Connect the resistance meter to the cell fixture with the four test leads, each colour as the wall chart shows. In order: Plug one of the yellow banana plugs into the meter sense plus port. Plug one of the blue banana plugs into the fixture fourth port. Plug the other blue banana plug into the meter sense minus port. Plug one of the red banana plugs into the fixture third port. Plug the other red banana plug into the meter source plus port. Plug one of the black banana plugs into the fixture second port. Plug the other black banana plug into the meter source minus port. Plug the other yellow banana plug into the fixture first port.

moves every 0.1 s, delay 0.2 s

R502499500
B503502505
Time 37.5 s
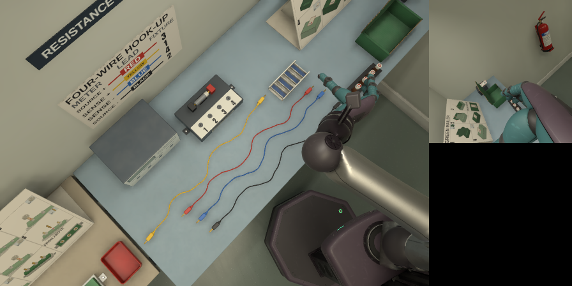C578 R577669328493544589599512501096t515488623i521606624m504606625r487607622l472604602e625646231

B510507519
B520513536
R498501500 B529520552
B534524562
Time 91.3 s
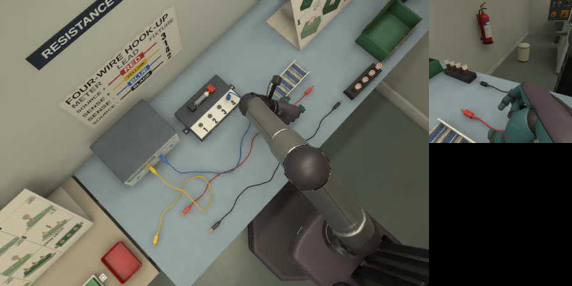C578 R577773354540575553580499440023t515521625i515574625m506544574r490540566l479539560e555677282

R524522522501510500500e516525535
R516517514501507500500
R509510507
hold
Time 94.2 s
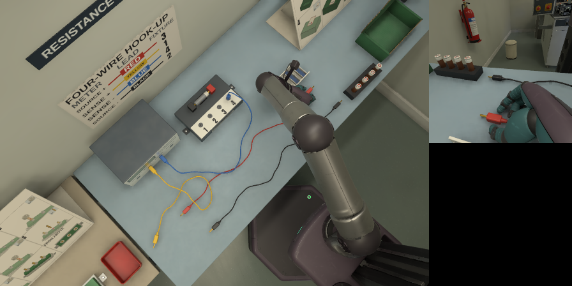C578 R591787367547574548571500429012t516528624i516566625m507543575r490540566l479539560e563690300

R502500499t499505500i500496500
Rt499505500i500496500
Rt499505500i500496500
Rt498506499i500496500
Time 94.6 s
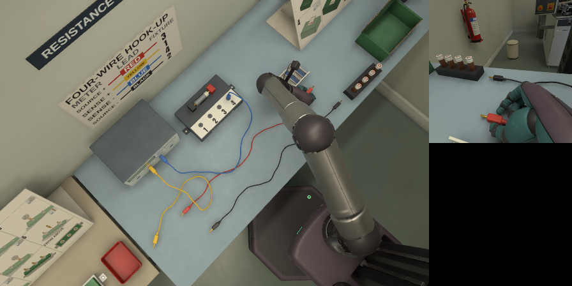C578 R592787367546574549572500431005t516532625i516562625m507543575r490540566l479539560e563690300

Rt499502499i500499500
Rt499508497i501493497m500500498r500500499l500500499
Rt500514495i502486495m500500497r500500497l501500497
Rt501517494i503483494m500500497
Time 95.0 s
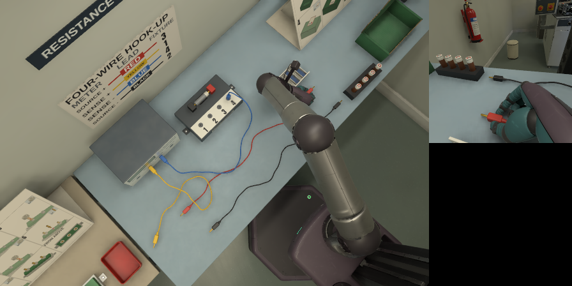C578 R592787367546574549572500431002t516534625i516561626m507544575r490540566l479539560e563690300

Rt500512496i502489496m500500497r500500497l501501497
Rt500510497i501491497m500500497r500500497l501500497
Rt500507498i501494498m500500497l500500498
R501497499m500500497r500500497l500500498
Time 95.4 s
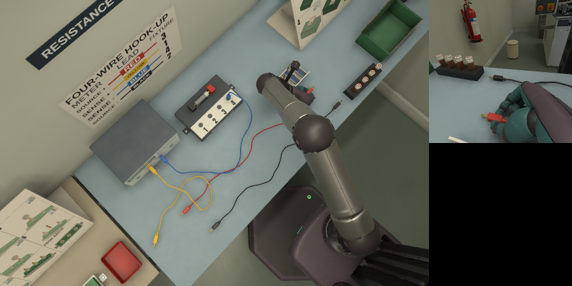C578 R592787367546574549572500431001t516535624i516559625m507544571r490540563l479540556e563690300

R500493499499499500500m500500497l500500498
R498486498498498499500m500500497r499500497l500501498
R495479496497495498500m500500497r499501498
R490475492495491497500
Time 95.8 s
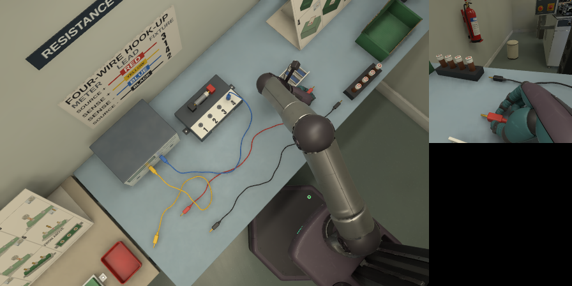C578 R592787367546574548572500431001t516535624i516560625m507544567r491540560l479540554e563689299

R483474489491485495500
R477476485488480493500m500501499r500501499l500501499
R472478483485476491500
R469480480483473490500
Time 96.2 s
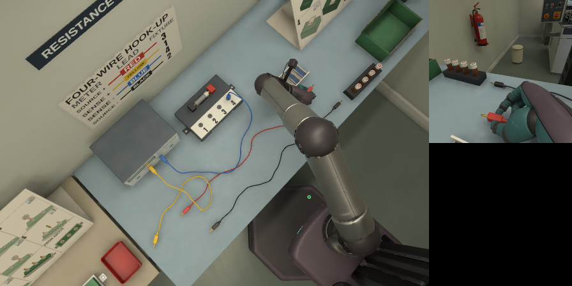C578 R588779365544576548580493440001t516535624i516560625m507544565r490541558l479541552e563683294

R467481479482472490500
R466481479482471490500t501509497i501491497r500501499
R465481479482471490500t501511497i501489497m500500499
R465481480482471489500t501512496i502488496r500501499
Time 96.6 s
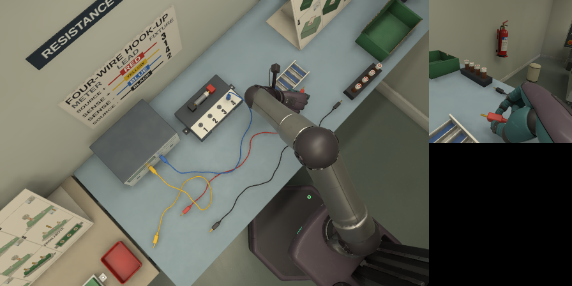C578 R578773358538580546592474469002t516535624i516560625m507545564r490542557l478541551e560676285

R465481479482470489500t501514495i502486495
R465482479482470489500t501515495i502485494
R465483479482470490500t502516494i503484494
R465484480482471490500t501514495i502486495e504483476
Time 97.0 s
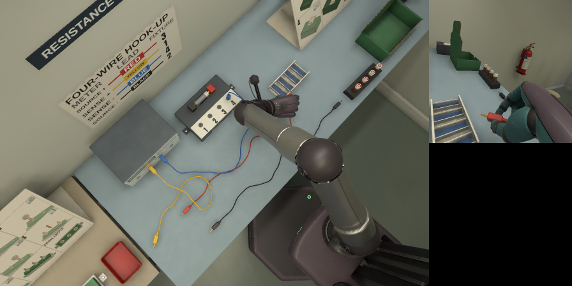C578 R566767351534585541592460507001t516536624i516559625m507545563r490543556l478541551e561670277

R464485480482471489500t501509497i502491497
R464486479482471489500t501506498i501493498
R464487478483470488500
R463488478484470487500
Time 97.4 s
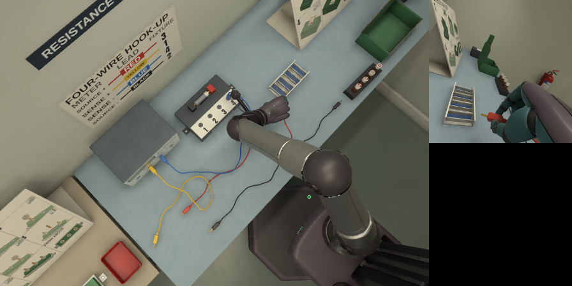C578 R554762344532588534578455544002t516535624i516559625m507545563r490543556l478541551e562664270

R463488478486471485500
R462489478488471483500
R462489478491471482500
R463490479492470481500
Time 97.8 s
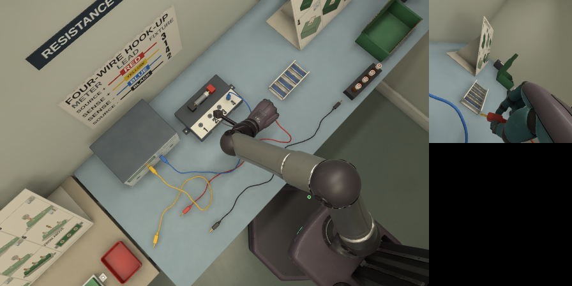C578 R542758337535589530551455574002t517535624i516560625m507545563r490543556l478541551e564661265

R463490481492470481500
R464492486492470481500
R465494494493471481500
R466497505493470481500
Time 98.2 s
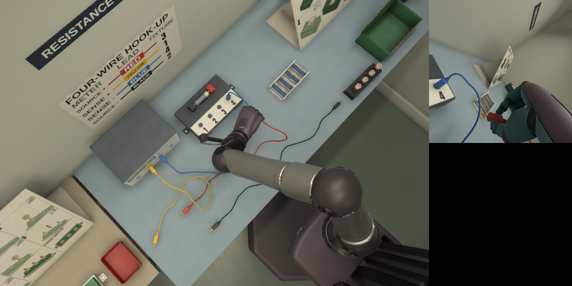C578 R532755331543584534519455588002t517535624i516560625m507545563r490543556l478541551e564660262

R468499515493470480500
R470501523493470480500t500509497i501492497
R471502528493470481500t500511497i501490497
R472503530493471481500t501512496i502488496
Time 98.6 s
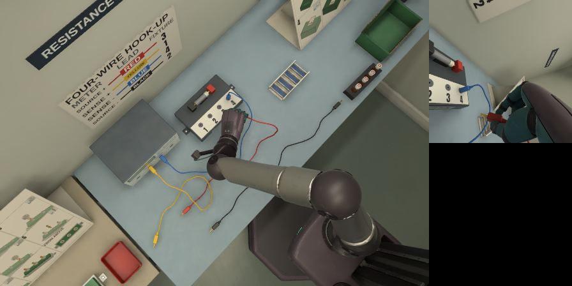C578 R519754332548576544474465590002t517535624i516560625m507545563r490543556l478541551e563661262

R473505530493472482500t501514495i502487495
R476508527494474483500t501515495i502485494
R481512523494476486500t501516495i502484494
R487518516495480488500i503484494
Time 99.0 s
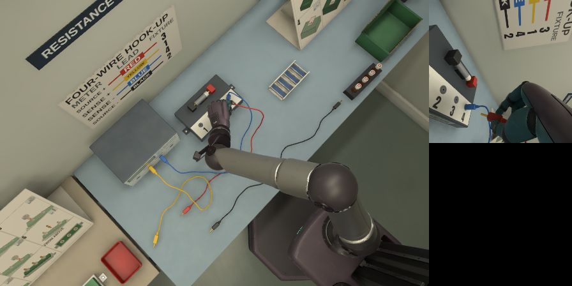C578 R509755341549569554441481578001t517536624i516559625m507545563r490543556l478541551e562663266

R492524511496485491500
R496528506497488493500
R499530503498491495500t500511496i501489496
R501527501498493496500t500506498i500493498
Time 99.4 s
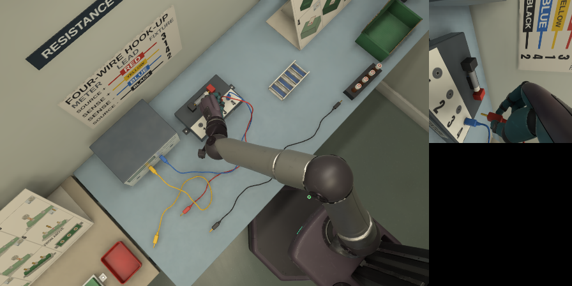C578 R504761347546565561424494564001t517536624i516559625m507545563r490543556l478541551e560666271

R502521500
R502514500499497499500
Ri501493498
R501502500
